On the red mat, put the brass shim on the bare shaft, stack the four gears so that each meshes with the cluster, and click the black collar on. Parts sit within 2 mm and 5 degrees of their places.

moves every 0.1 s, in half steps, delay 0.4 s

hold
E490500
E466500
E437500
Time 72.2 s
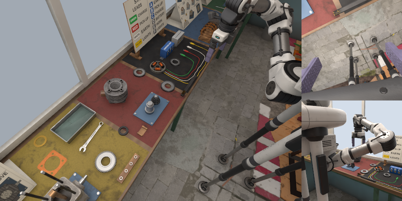C554 R581623408501600500570500572110e656594446

E419500
E422500
E446500
hold
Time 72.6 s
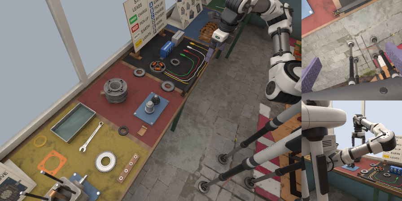C554 R581623408501600500570500572110e656594446

hold
hold
hold
hold
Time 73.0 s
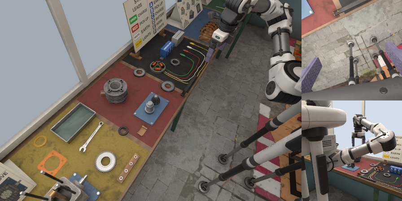C554 R581623408501600500570500572110e656594446

hold
hold
B501502500
B501505500
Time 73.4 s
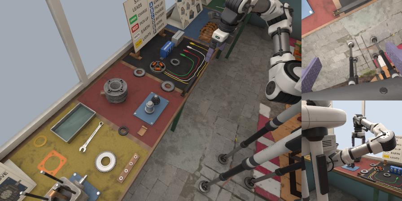C554 R581623408501600500570500572110e656594446

B503510500
B504514500
B505518500
B506521501
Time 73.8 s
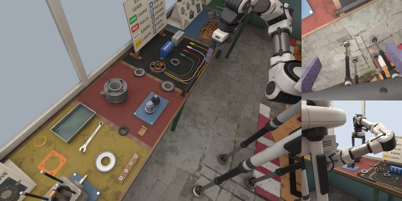C554 R580623408501600500570500572110e656594446

B507525501
B508529500
B508532500
B509534500
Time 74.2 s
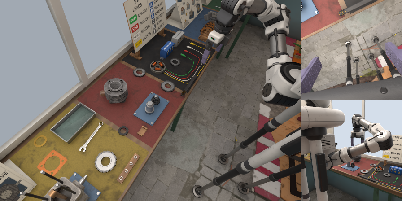C554 R575623405501600500570500572110e651594444

B510537501
B511540501
B512542501
B512543500
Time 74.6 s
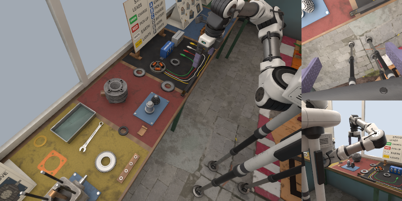C554 R564623398501600500570500572110e640594438

B513544500
B513546501
B513547501
B513547501
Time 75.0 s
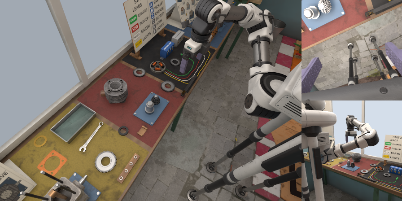C554 R548623389501600500570500572110e626594429

B513546501
B512546501
B512545500
B512544500
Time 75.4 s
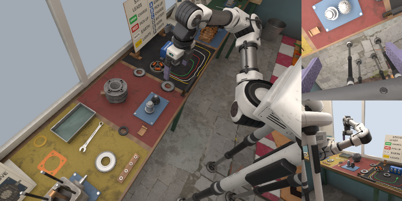C554 R531623379501600500569500572110e609594419

B512543501
B512541501
B511539501
B510537500
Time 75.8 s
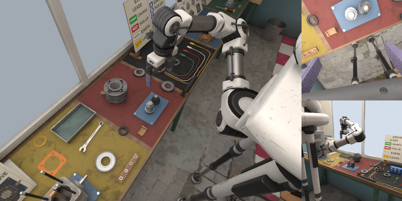C554 R514623368501600500569500572110e591594409

B509534500
B509531500
B508527501
B507524501
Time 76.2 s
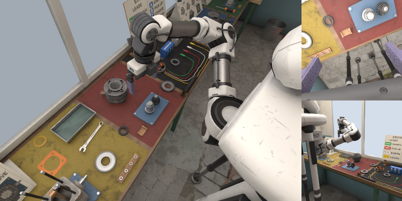C554 R499623359501600500569500572110e576594400

B505520500
B504516500
B503512500
B503509500
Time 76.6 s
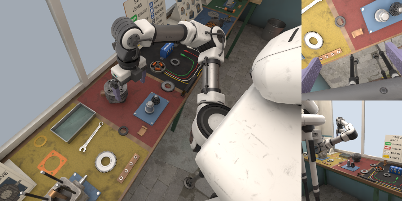C554 R488623353501600500569500572110e564594393

hold
hold
hold
hold
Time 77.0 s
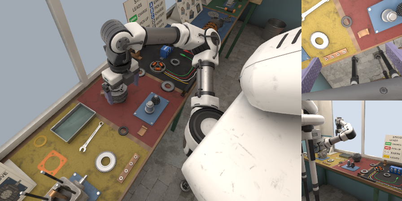C554 R482623349501600500569500572110e557594389

hold
hold
hold
R475512495500498500470
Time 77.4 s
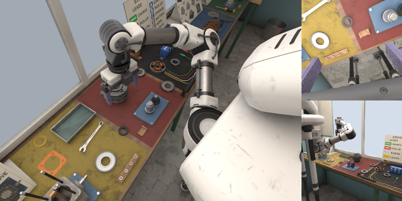C554 R482623349501600500569500572110e557594388

R448524489500494500500
R423538485500490500500
R410544483500488500500
R401548480500488503500
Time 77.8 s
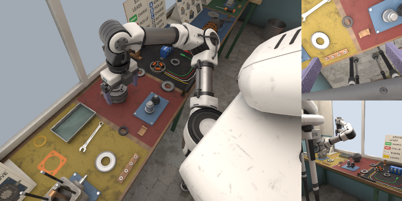C554 R481623349501600500569500572110e557594388

R396550482500488503500
R396552482500488503500
R396552482500488503500
R398550480500488503500
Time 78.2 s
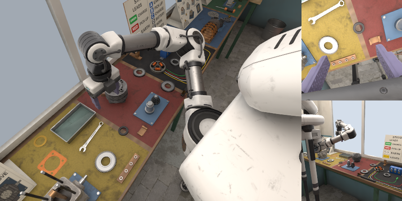C554 R465631345501600500564499577080e543595389

R395550480500488503500
R395552480501488502500
R398554480501488502500
R398556480500488503500
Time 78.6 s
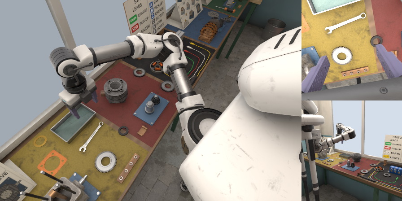C554 R444642341501600500557500582080e523599387

R399556482500488503500
R398556480500488503500
R399556482500488503500
R399560482500488503500
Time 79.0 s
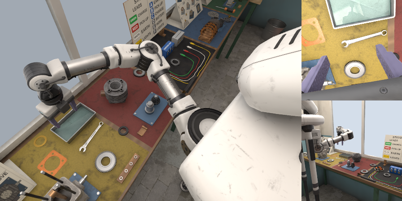C554 R423653337501600500550500587080e504604380

R403566483501488502500
R409572484501488502500
R417574484500488503500
R433574487498490501500
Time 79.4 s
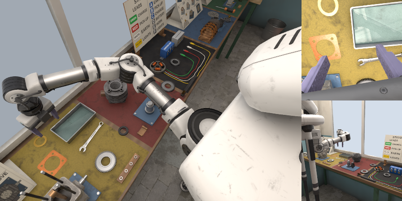C554 R403665333500600500542500591080e488611370

R450568491500494503500
R469558495501496502500
R483544499
R493524501
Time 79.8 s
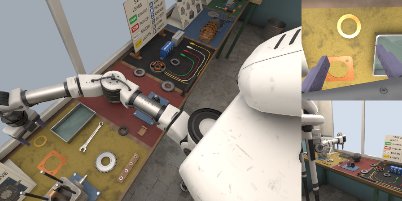C554 R385680329501600500534500594080e474620355

R497510500
hold
R500500500
R500502503
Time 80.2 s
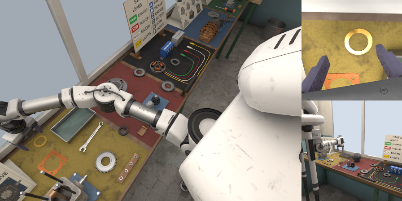C554 R380691328501600500531500595080e468626346

R503516513
R506534522
R507544520
R503542513
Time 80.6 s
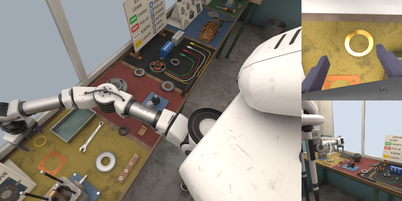C554 R379691328500600500531500595080e468627346

R501532504
R500520500
R500510500
hold
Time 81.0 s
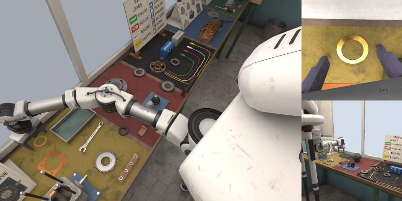C554 R380698332500600500531500595080e469630348

hold
R499504498
hold
hold
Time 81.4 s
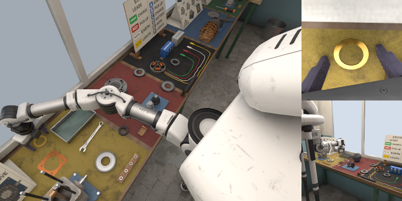C554 R380701332500600500531500595080e469632348

hold
hold
hold
hold
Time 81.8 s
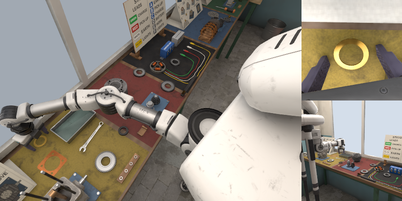C554 R380701332501600501532499595080e469632347

R497504497
hold
hold
hold
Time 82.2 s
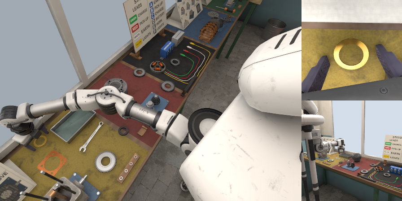C554 R380701332501600501532499595080e469632347

hold
hold
R497502497498500501460
R497502497498498501460
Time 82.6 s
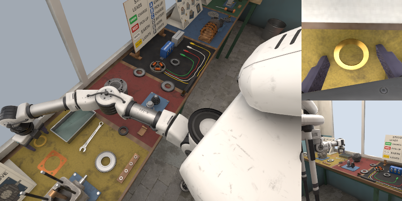C554 R380701332501600501532499595080e468632347

R499504498498498501460
R499504498498500501460
R499502496498500501460
R499504496498500501490
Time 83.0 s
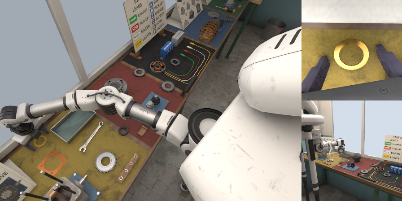C554 R380701332501600501532499595080e468632347

R502488499497500500490
R503462500497500500490
R510434502500502500500
R522418504500508500500
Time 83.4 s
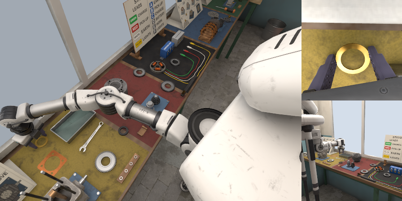C554 R380701332500600501532499595055e469632347

R540418510500514500500
R565430520499520498500
R585444527499526498500
R598458534500528497500
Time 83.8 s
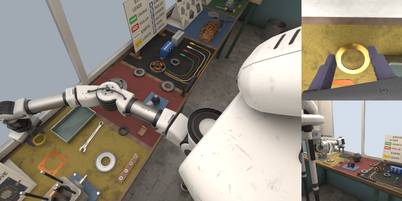C554 R381692332500600500533500594055e470629349

R605466536500528497500
R607472537499530498500
R608476539499530498500
R608480539497530497500
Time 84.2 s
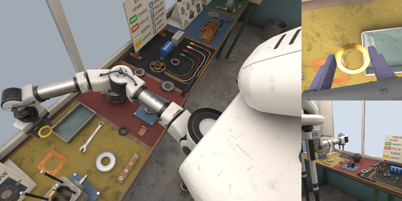C554 R395679336499600500547500588055e479620363

R608482539500532497500
R609486537500532497500
R609488537499532498500
R611488539499534498500
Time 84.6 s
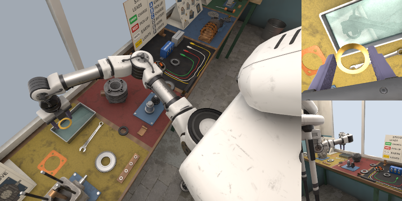C554 R417673344499600500564501577055e498615379

R609490540499534498500
R609490537500534497500
R609490537500534497500
R609488537499532498500
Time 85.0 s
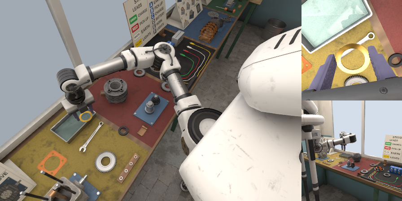C554 R439669352499600500580501560055e519611389

R608486539499530498500
R608486539499530498500
R608490539499530498500
R609498540499530498500
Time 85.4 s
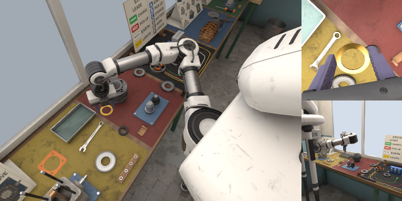C554 R461667360500600501592500539055e543609393

R608512539500530497500
R602524535500528497500
R591534532500526500500
R575540528500522500500
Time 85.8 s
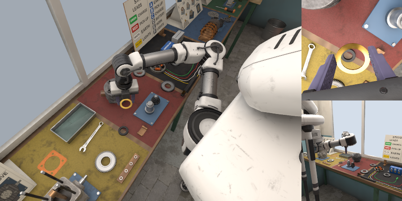C554 R484664368499600500598501519055e568608391

R555542521500516500500
R535540512502510499500
R517530507502506499500
hold
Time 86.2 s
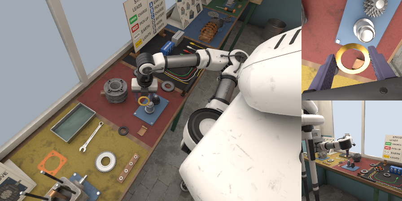C554 R504669375499600500600501499055e592612382

hold
R500500500
hold
R501502504502500499500
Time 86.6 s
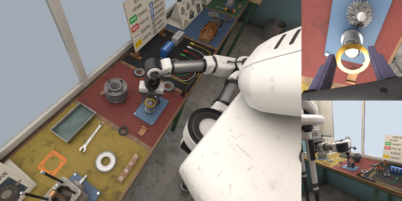C554 R510677377500600500600500492055e600616378

R502504511505500496500
R501506513505500496500
R501506507503500497500
R500510503
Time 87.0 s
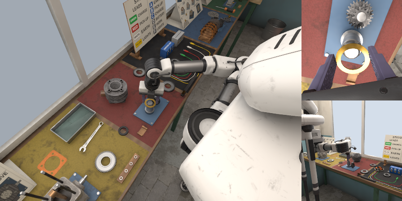C554 R510677377500600500600500492055e601616378

R500516500
R500520500
R500518500
R500520500
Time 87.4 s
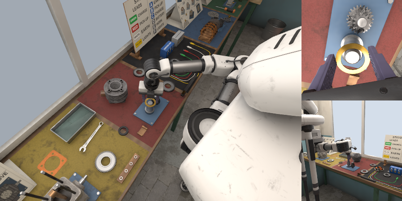C554 R510678379502600503600498492055e599615378

R500526500
R500530500
R500532500
R500532500
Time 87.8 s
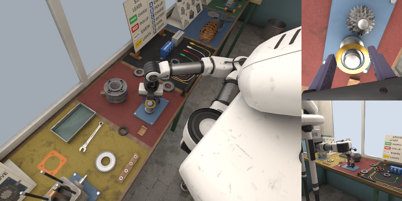C554 R510682379502600503600498492055e599617378

R500532500
R500528500
R500520500
R501512502
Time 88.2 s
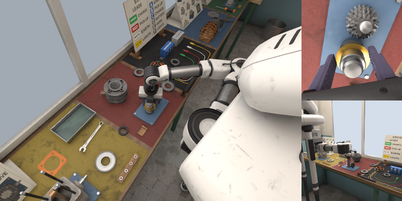C554 R510688379502600503600498493055e599620379

hold
hold
hold
R502500499500500500540
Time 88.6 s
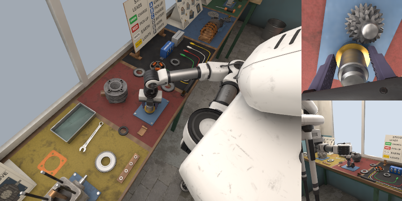C554 R510693379502600503600498493055e599622380

hold
hold
hold
R500500500
